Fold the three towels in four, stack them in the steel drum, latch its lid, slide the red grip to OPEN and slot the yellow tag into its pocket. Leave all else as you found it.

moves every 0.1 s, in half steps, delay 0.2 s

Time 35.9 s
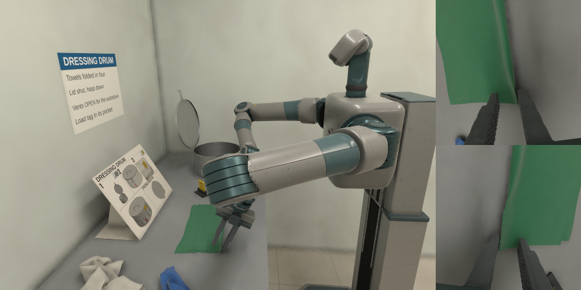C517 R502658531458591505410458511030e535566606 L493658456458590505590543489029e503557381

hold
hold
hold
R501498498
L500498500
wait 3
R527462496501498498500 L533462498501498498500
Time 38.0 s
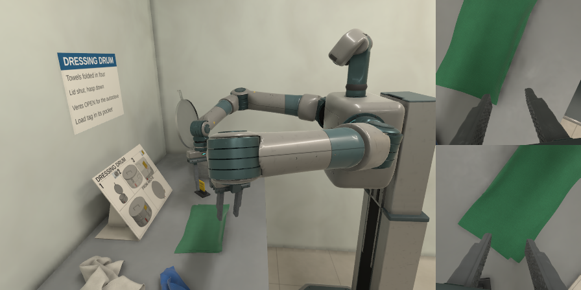C517 R476633522507599486411500455054e526547593 L502633467490599513589502546053e506542377

R446498444490434493500 L500498565512438508500
R453498444492434494500 L491498564509436508500e472512575
R460498444493434496500 L481498564507436507500e472510585
R469498446495436497500 L471498565506434506500e474508586
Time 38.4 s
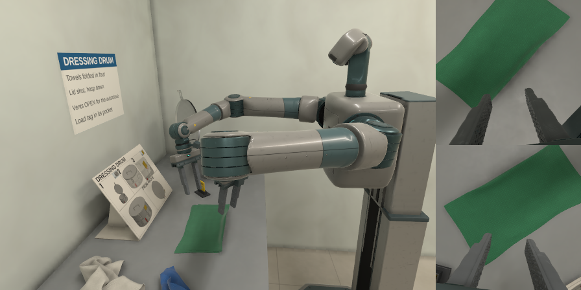C517 R466632512519597485434501425054e518553576 L502632478482597515566501575053e501544388

R478498447497436498500 L465498563504434505500e477510593
R482498447498434499500 L462498561502434504500
R485498451500438500500 L461498558502438504500
R490498464500456500500 L474498543501456503500
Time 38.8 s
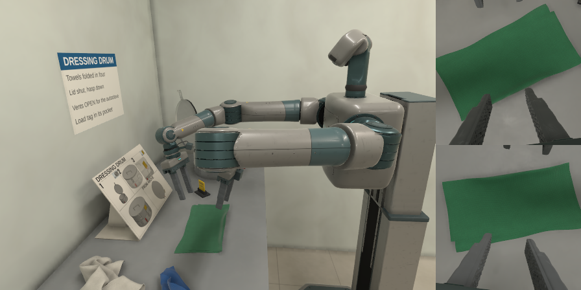C517 R460632503526596491466500406054e513556557 L496632489475596509533500594053e497545403

R498498482500476500500
hold
hold
hold
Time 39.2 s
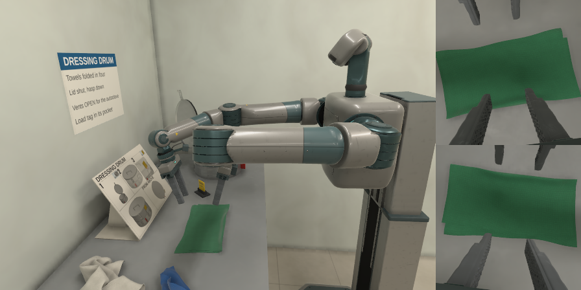C517 R459632499528596496485500401054e512557547 L492632494473596504515500599053e496546411

hold
hold
R499546497503498517496 L502542497502498511496
R497592491503496531500 L502586494503496521500
R498630484504494541500 L506622492503494528500
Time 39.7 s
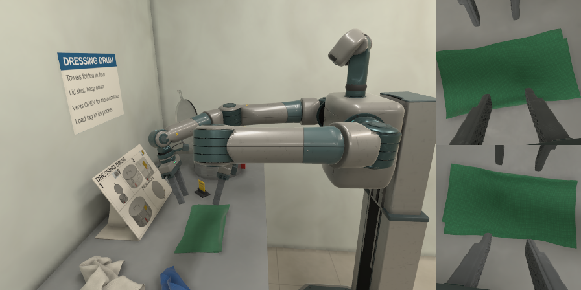C517 R459632499527596496486500401054e512557547 L492632494473596504515500599053e496546411

R498632484504494541500 L504626493504494529500e499602526
R500616486503496531500 L505610496504496522500e503590521
R501590491501496520500 L505588496503498514500e504570515
R502554497 L504554498e503542509
